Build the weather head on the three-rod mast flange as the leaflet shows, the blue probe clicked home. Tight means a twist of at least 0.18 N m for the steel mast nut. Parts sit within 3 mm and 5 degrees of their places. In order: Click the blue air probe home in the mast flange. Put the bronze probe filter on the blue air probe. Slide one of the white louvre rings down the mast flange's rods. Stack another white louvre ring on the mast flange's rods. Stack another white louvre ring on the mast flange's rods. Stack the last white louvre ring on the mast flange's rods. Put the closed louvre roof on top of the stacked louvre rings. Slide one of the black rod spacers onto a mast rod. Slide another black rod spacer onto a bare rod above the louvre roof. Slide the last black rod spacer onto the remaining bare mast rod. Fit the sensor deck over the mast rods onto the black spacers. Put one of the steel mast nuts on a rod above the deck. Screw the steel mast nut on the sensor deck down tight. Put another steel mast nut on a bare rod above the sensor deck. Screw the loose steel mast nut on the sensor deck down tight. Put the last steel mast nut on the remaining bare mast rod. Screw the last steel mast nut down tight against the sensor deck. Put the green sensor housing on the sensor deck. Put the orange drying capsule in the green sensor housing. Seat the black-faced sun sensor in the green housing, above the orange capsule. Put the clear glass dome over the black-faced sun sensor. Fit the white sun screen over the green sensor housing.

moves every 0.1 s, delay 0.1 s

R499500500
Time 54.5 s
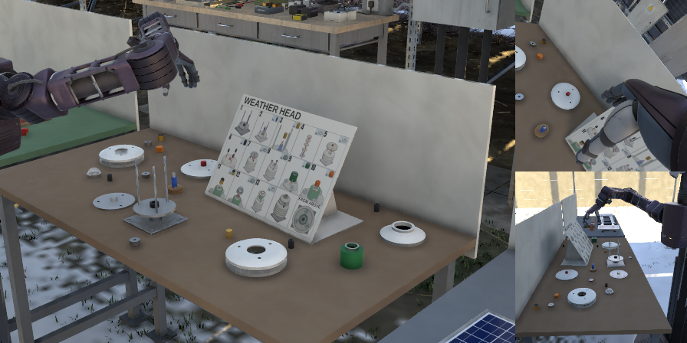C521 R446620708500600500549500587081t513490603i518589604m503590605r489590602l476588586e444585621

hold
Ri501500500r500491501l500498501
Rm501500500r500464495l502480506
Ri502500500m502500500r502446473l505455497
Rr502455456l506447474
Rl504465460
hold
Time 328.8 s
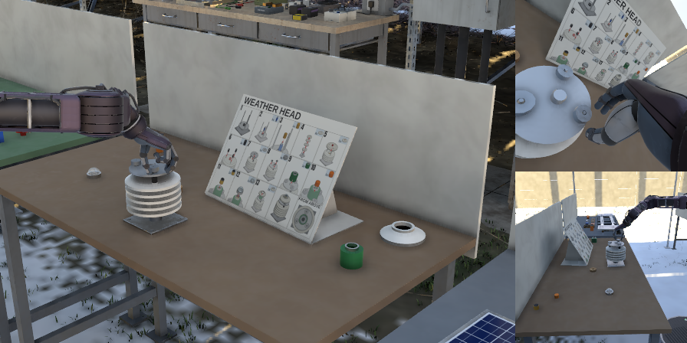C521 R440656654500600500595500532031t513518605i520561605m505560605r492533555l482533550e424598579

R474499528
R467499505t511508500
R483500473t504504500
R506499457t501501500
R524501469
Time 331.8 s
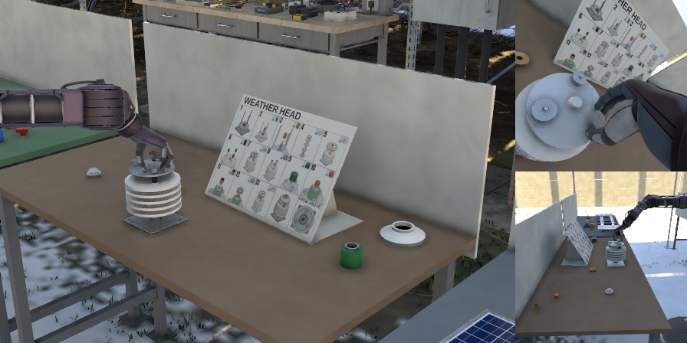C521 R436657658500600500595500532030t514518604i520561605m505561605r492533555l482533550e423597585

Rt499500500
hold
hold
R499500500
R500500500
hold
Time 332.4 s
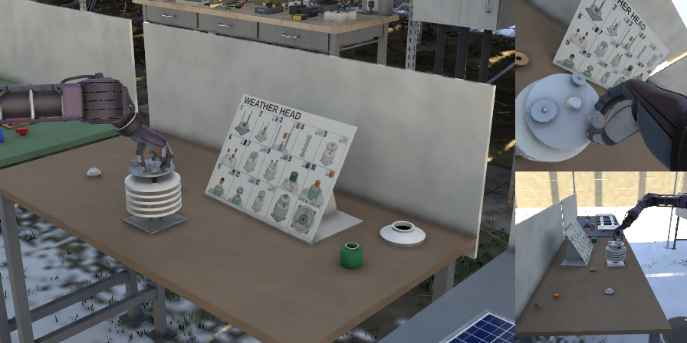C521 R436657658500600500595500532030t513518605i520561605m505561605r492533555l482533550e423594585

hold
hold
R494499510e499497510
R490499518
R483499513
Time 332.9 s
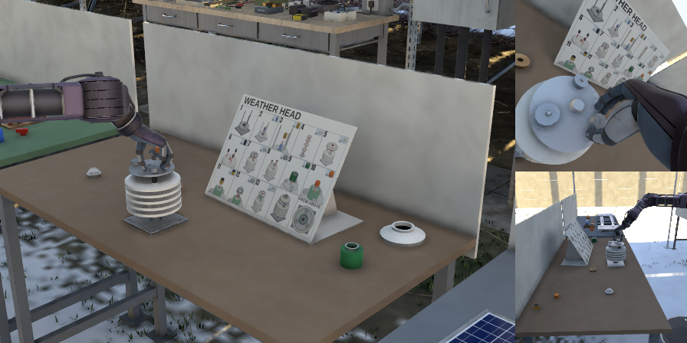C521 R435657660500600500595500532030t513518605i520561605m505561605r492533555l482533550e423594587

R481500499
R493499475
R509499460i500498500
R525501469
R529501494m498490498
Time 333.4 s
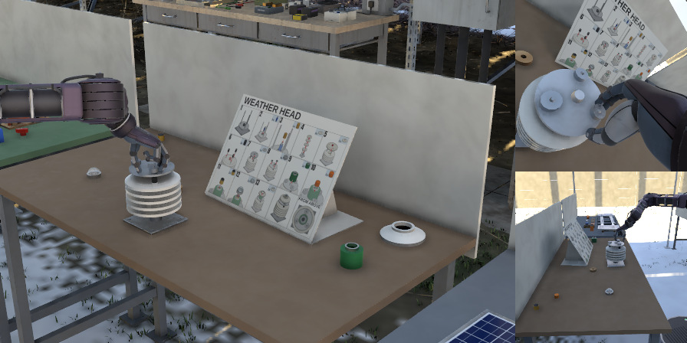C521 R434657654500600500595500532036t513518605i522567606m506565606r492533555l482533550e424594582

R514499525m500498500
R493500541
R474499528
R466498506501500499500t512508501
R483500474t504504500
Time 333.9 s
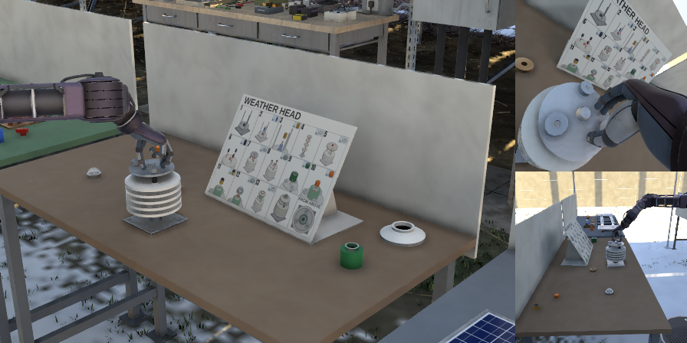C521 R433657663500600499595500532033t511516605i520561605m505561605r492533555l482533550e422595590

R506499457t501501500
R524500469
R529501494m498490498
R514499525m499498499
R493500541
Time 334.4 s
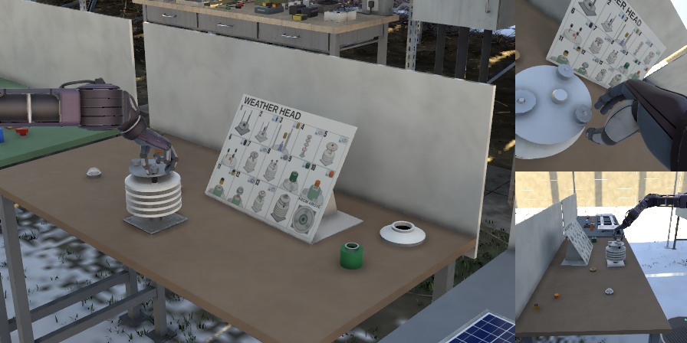C521 R440657654500600500595500532031t513518605i520561605m505561605r492533555l482533550e424595580

R474500528m500501500
R467499505t510508500
R483499474
R506499457t501501500
R524500469
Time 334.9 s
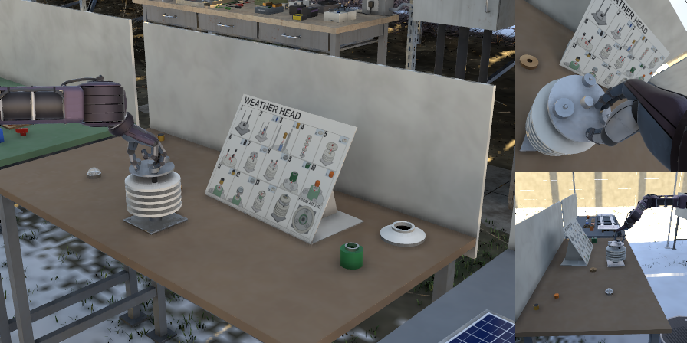C521 R431657658501600501594499533036t513518604i520562606m508571607r492533555l482533550e423596586

R529500494m499490498
R514499526t499500500m500498500
R495500541
R488494529t502501500
R490487509t512509501
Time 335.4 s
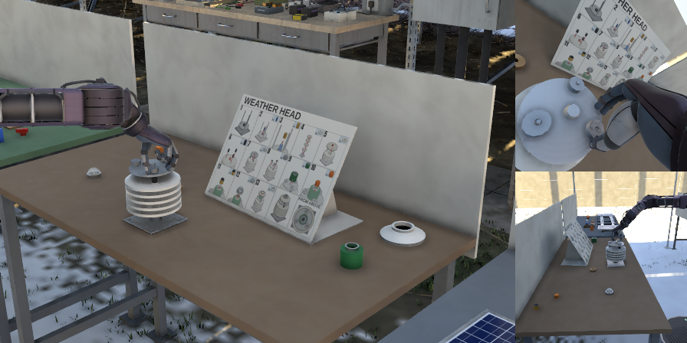C521 R438657662500600500595500532039t506510604i520561605m505561605r492533555l482533550e423597587

R494489488t505506500
R496494480500498500500t501502500
R497497486500484500500t499500500
R498499495500469500500
R498500500500462500500
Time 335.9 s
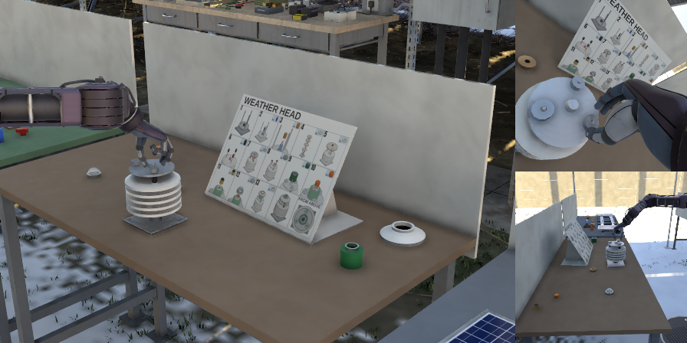C521 R436653658500600500589500546030t513518605i520561605m505561605r492533555l482533550e424596582

R498500500500460500500
R499499500500460500500
R499499499500460500500
R499499500500461500500
R499499500500462500500
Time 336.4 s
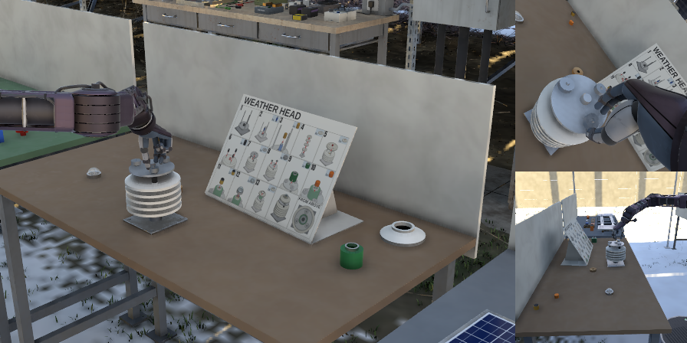C521 R436653657500600499536501593030t513518605i520561605m505561605r492533555l482533550e424596571

R499499501500462500500
R499500501500462500500
R499500500500461500500e501493518
R498499500501461500500e501490524
R498497501501473500500
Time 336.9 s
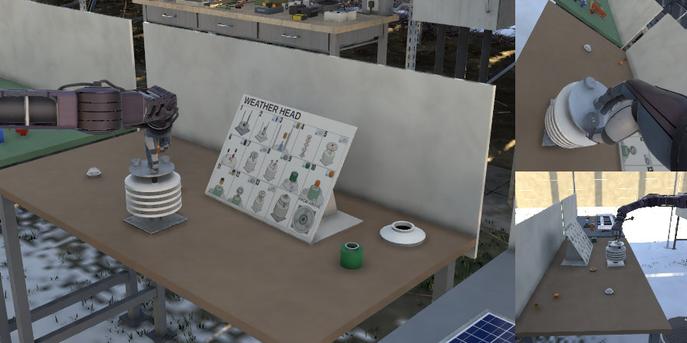C521 R436653658500600499468501595030t513518605i520561605m505561605r492533555l482533550e424596575

hold
hold
R498499499500500500500
R498499499500501500500
R499500500500515500500
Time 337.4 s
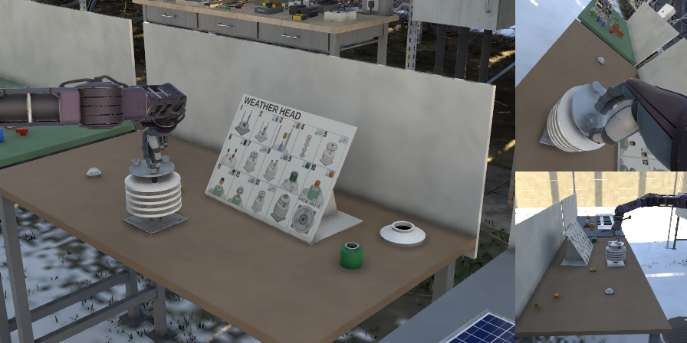C521 R436653658500600500452500588030t513518605i520561605m505561605r492533555l482533550e424595580

R499500500499533499500
R498501498500532500500
R496504498501516500500
R497507499
R498509500
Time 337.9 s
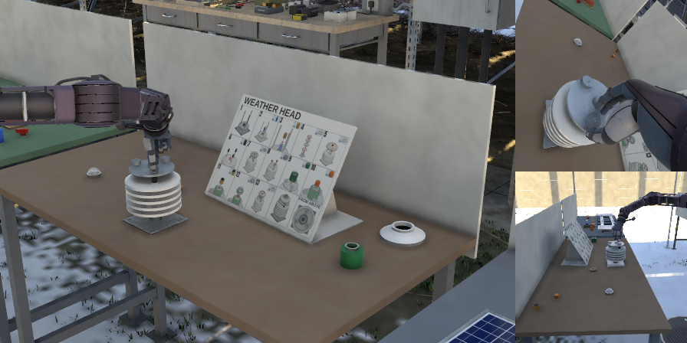C521 R435655657500600500488500599030t513518605i520561605m505561605r492533555l482533550e424592573

R499507500
hold
hold
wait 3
R498499501
hold
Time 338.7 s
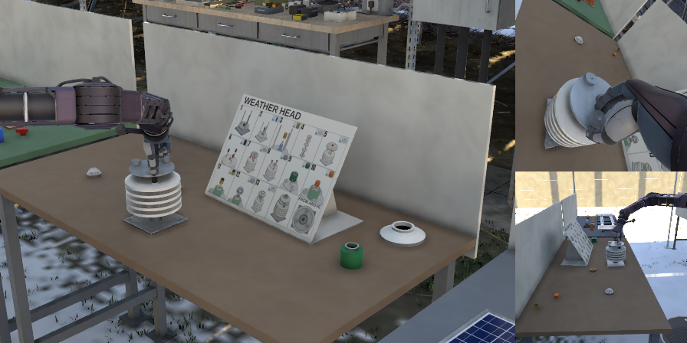C521 R435657657500600500488500599030t513518605i520561605m505561605r492533555l482533550e424593574

hold
Rt500502500i500498500m500498500
Rt500506500i500495500m500495500
Ri500495500m500495500
Rt500506500i500494500m500494500
Rt500500499i500494500m500494500
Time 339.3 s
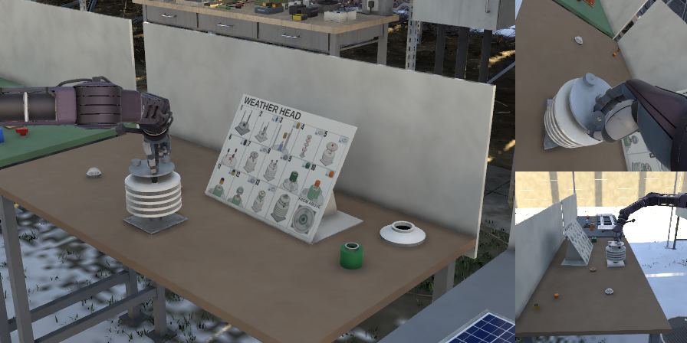C521 R435657657500600500488500599022t513522605i520557605m505557606r492533555l482533550e424593574

Ri500494500m500499500
Rt501510498i499496499m500495498
Rt502524492i499492496m499490495r500501498l500500498
Rt504534486i498487494m499485493r500500497
R498500499500505500500t503527490i498489496m499488495
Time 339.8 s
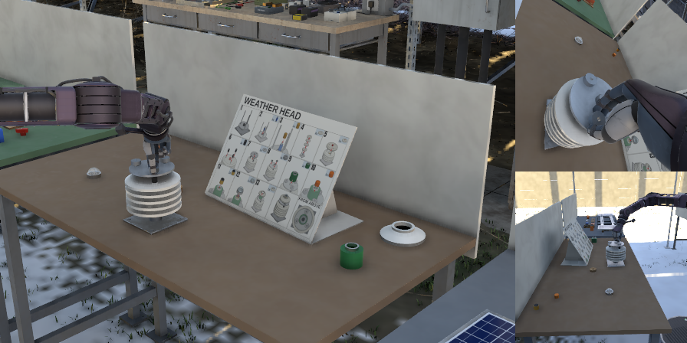C521 R435657658500600500488500599019t513523605i520553606m505555606r492534555l482533550e424593574

R498499500500513500500i498488496r500500498l500500498
R499499500500517500500t503524490r500500498e499490496
R499499500500519500500r500500498l501500498
R499499500500519500500t505526490m500487494r500500498l501500498
R500499500500519500500t507529488i497486495m500484493r500500498e500500496
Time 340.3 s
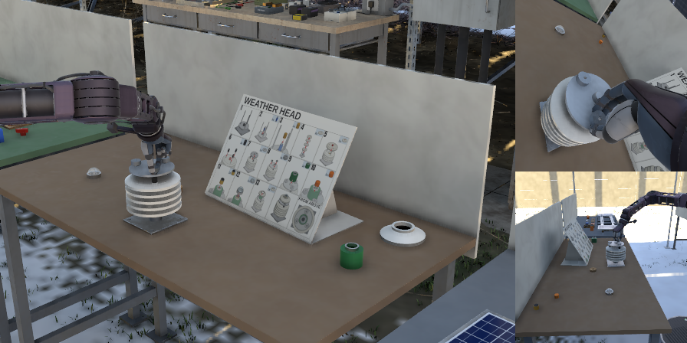C521 R435657657500600499513501599017t510525604i521553605m504555606r492533551l483533546e424590573

R500499500500519500500t509532485i497485494m500482491r500500498l500500498
R500500500500520500500t509533484i496484494
R500499500500520500500t510533484r499501498
R500499499500520500500l500501499
R500499499500515499500
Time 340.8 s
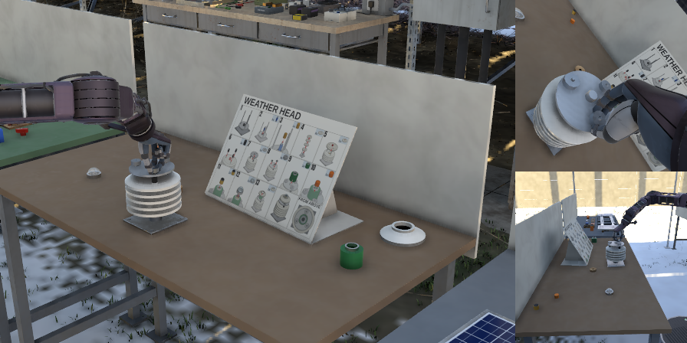C521 R435657658500600500546500589016t509525604i520553605m505555605r492534548l482533544e424590573

hold
R501499499500503500500
Rt512533483i498483493r500501499l500501499
hold
R500499499500505500500
